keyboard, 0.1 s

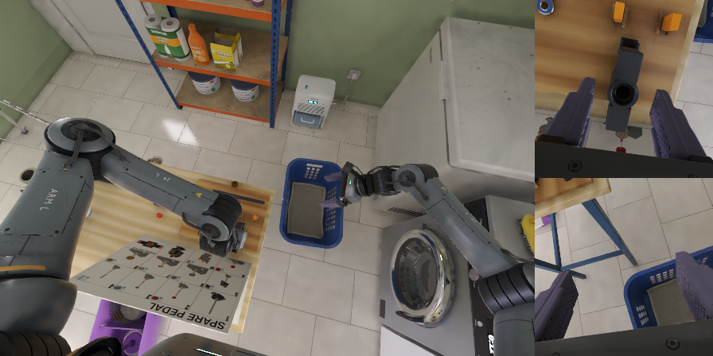R 210 750 242, -64 76 12, 30 11 95, 94. L -106 733 89, 4 98 17, 97 1 -24, 54. Base. Camera 845, 0 93 36, 100 0 0

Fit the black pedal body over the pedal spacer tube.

-
